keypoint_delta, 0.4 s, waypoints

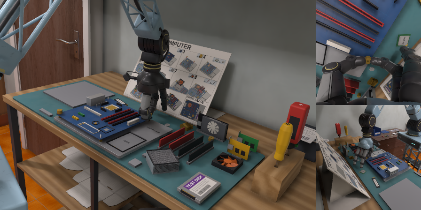R 5 472 1011, 1 100 4, 29 -4 96, 10, tips 0 -18 157, 30 95 176, 0 15 159, -30 98 175. Base. Camera 514, 3 39 92, 100 -8 0

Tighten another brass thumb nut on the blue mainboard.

R498499501500500511505501487t500516490i500500500m500474483r500497501 B500500500
